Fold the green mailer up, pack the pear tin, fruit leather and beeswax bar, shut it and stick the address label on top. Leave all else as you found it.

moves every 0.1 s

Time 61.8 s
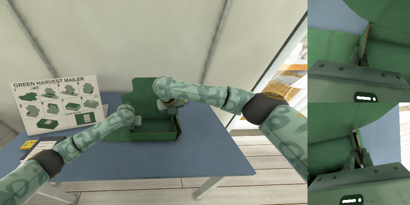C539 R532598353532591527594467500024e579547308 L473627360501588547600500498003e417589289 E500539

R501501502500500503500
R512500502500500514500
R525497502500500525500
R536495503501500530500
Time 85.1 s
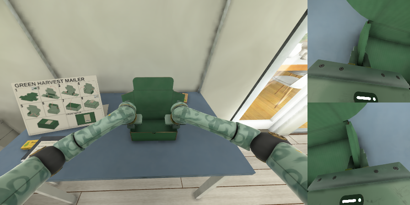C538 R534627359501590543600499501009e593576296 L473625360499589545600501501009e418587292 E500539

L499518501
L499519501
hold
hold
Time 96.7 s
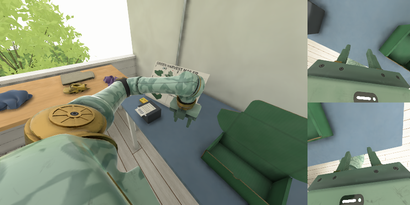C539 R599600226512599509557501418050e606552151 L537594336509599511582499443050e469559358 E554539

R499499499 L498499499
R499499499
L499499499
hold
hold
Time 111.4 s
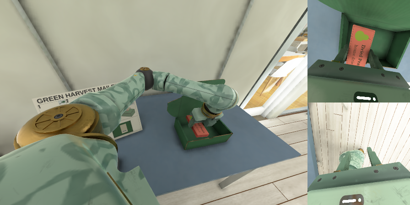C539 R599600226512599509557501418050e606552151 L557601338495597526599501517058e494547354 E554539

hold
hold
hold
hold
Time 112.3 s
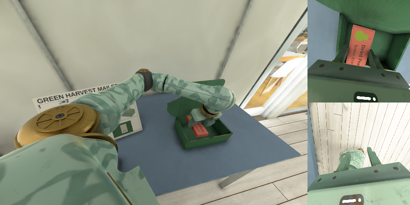C539 R599600226512599509557501418050e606552151 L557605341497597526598498519058e493549355 E554539

L500535511501499495500
L500539506501500495500
L500538502
L500533501500500497500
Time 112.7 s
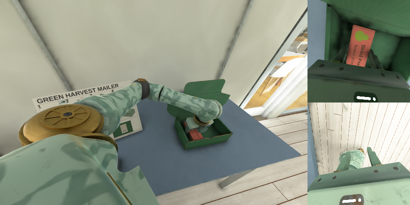C539 R599599226512599509557501418050e606552151 L558620343502596527598493519058e489559354 E554539

L500525500
L499516500
L500507499
L500502499
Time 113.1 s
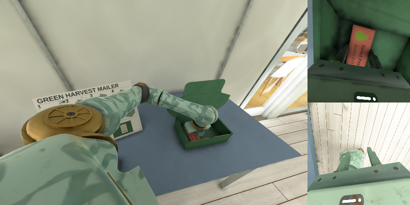C539 R599599226512599509557501418050e606552151 L558626343504596527598491519058e488564353 E554539

hold
L499500500500500500514
hold
hold
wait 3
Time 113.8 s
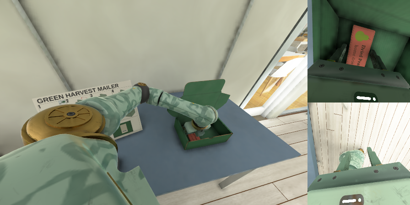C539 R599599226512599509557501418050e606552151 L558626343504596527598491519072e488564353 E554539

R511499482499506502500 L500478499500500502500
R523499465498512504505 L499457498500500503500
R528499456498515505500 L498447495499502503500
R528499456498515505505 L495450493498505504500
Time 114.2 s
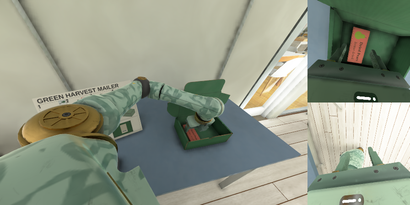C539 R606599215508600506546502411055e600548140 L557613343501596526598494518072e490556355 E554539

R528499458498515504500 L488459490497514504500
R528499458497514504505 L480468486496523504497
R527499457497514504500 L472478486496528504500e474495507
R526499460498514504505 L468486488496529503500
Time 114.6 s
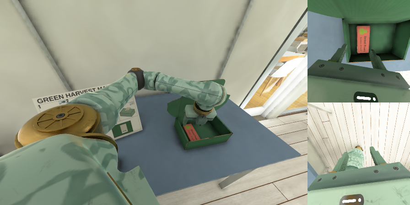C539 R618599196502600501526501403065e591543128 L550599337503598521599499489069e484549358 E554539

R516499475499509503500 L466492490496530502500
R506499491 L465494491496530502491
L464495493497530502500
R499500500499500499500 L466496493497527502500
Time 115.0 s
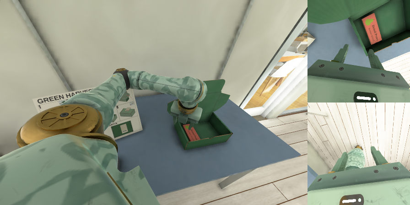C539 R622599190499600501518501402070e589542126 L538596334508599515589500454060e468550360 E554539

L478497495498518502500
hold
hold
hold
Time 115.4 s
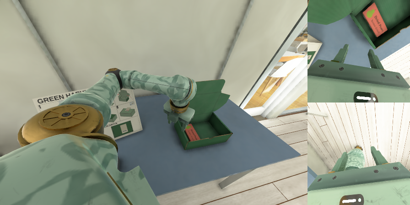C539 R622599190500600500518500402070e589542126 L531596333509599511577500436060e462550360 E554539

hold
hold
R500499501
hold
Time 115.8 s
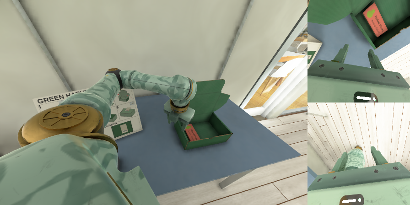C539 R622599190500600500518500402070e589542126 L531596333509599511577500436060e462550360 E554539

hold
hold
E492500
E470500
E437500
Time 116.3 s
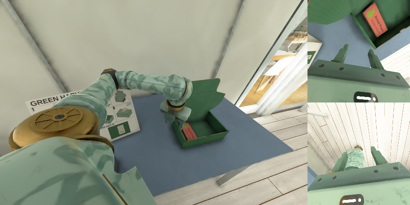C539 R625599197500600500524500403070e596542132 L525596334508599511581500441060e454550357 E551539

E403500
E376500
E363500
E365500
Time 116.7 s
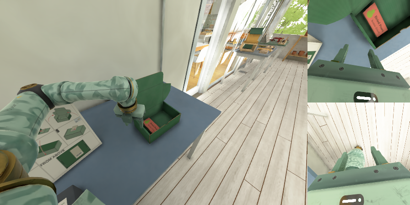C539 R627599261500600500568500427070e634542189 L473596332502599514599500487060e401550318 E522539

E382500
E412500
E448500
hold
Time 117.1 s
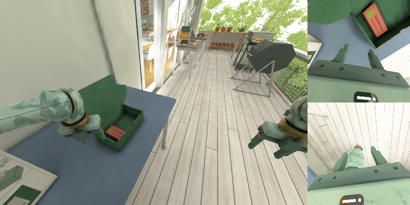C539 R609599304500600500590500456070e641542239 L440596315497599514597500524060e378550276 E501539

hold
hold
L500499499
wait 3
B501498505
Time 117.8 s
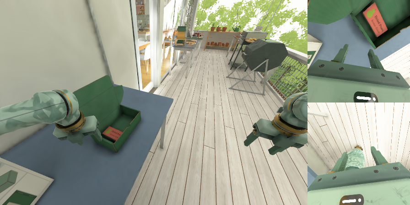C539 R608599305500600500590500457070e641542241 L439595314496599514597500525060e377550274 E500539

B502494511
L500500500 B504489519
B505485526
B506482533
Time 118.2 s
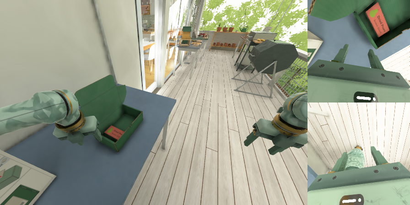C539 R608599305500600500590500457070e641542241 L439595314496599514597500525060e377550274 E500539

B508478540
B510474547
B511471552
B512468558
